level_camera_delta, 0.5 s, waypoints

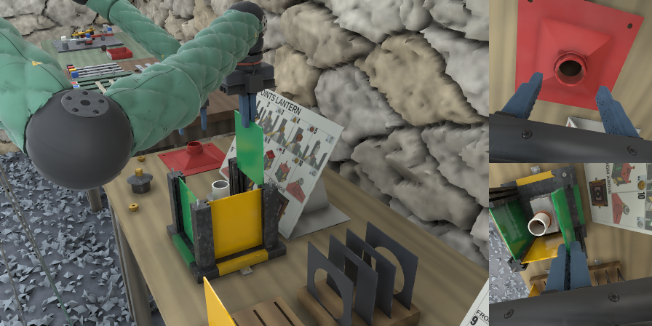R -5 358 958, 0 100 0, 90 0 44, 3. L -190 546 1411, 0 100 0, 89 0 45, 68. Camera 660, -2 43 90, 100 4 0

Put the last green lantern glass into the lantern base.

R500596500500500500497 L500500500
